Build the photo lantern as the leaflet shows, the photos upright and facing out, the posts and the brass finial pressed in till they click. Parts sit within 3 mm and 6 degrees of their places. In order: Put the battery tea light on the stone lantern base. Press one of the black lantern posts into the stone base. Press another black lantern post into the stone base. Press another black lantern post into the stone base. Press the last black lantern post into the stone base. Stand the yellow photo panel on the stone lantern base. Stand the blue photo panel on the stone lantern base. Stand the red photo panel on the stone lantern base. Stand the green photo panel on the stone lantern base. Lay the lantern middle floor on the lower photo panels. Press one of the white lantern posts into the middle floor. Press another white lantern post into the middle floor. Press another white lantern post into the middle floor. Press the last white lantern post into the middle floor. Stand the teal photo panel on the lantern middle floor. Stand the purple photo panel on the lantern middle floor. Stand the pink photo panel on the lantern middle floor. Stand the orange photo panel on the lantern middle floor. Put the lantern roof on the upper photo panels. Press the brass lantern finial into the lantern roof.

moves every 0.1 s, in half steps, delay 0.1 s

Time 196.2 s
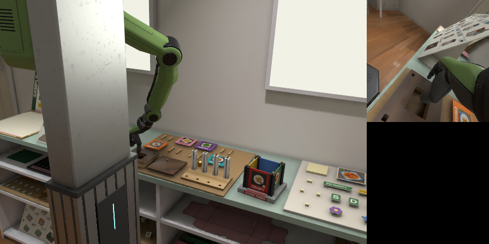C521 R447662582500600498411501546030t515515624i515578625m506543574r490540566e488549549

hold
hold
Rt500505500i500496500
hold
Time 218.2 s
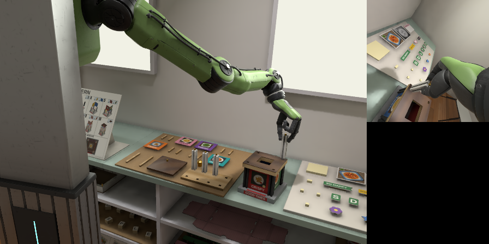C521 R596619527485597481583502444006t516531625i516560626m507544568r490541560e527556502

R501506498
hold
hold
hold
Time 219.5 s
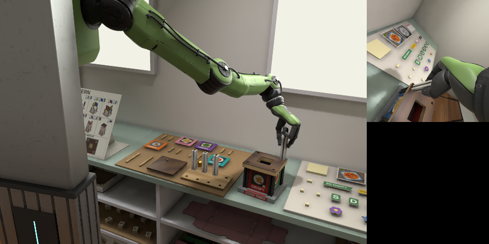C521 R596624526486598483584502445006t515531625i516559626m507544566r490541561e526557502

R497518497
R498506501
R499494504
R497490503
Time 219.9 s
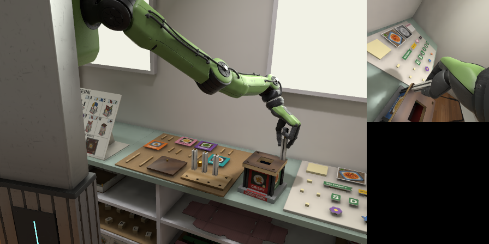C521 R596624526486598483584502445006t515530625i516559626m507544566r490541562e526557502

R496488501498500499500
hold
hold
hold
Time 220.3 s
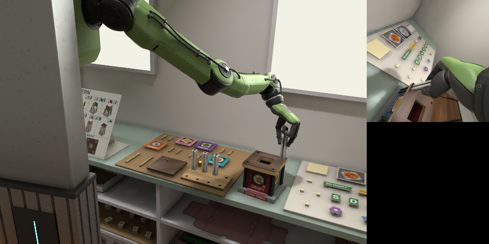C521 R596622527486597482584502445006t516531625i515560626m507543568r490541562e526558501

hold
hold
R500500500
R502502501t500503499i500496499
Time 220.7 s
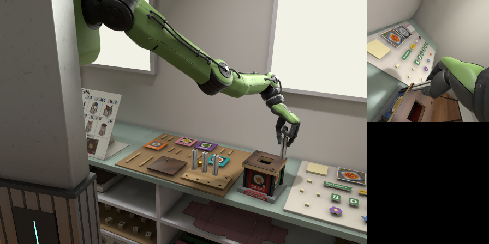C521 R596622527486597482584502445006t516531625i515560626m507543568r490541562e526558501

Rt500501500i500499500
R499502502t500499500i500501500
R499500502500500500500t500498500i500502500
Rt500497500i500503500
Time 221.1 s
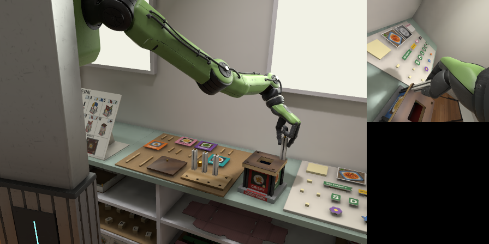C521 R596623527486597482584502446008t515530625i515562627m507544569r490541562e526558501

Rt500495500i499504500m500500499
Rt500495500i499507499m500500502r500500502
Rt500498500i500505499r500499503
Ri500503499m500499503r500499503
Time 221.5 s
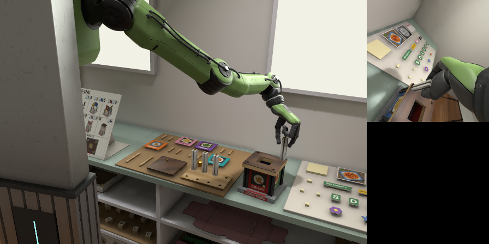C521 R596623527486597482584502446016t515525625i515568626m507544571r490541563e526557501

Rm499500502
R500498500m499500502r500500502
R500480500498500499500i500499500m500500503r500500501
R498462499496502499500i500499500m500500502
R493456496494504498500i500499500
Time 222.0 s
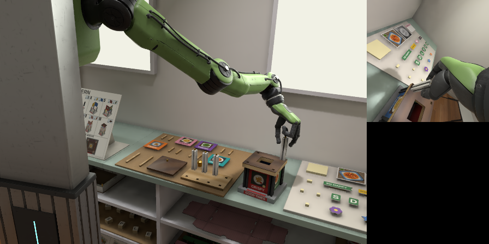C521 R596620527486597481584501445015t515526625i515568625m506543574r490540566e527557500

R483462488492508498500
R460482480489514497500
R435502474487518496500
R411526477490512493500
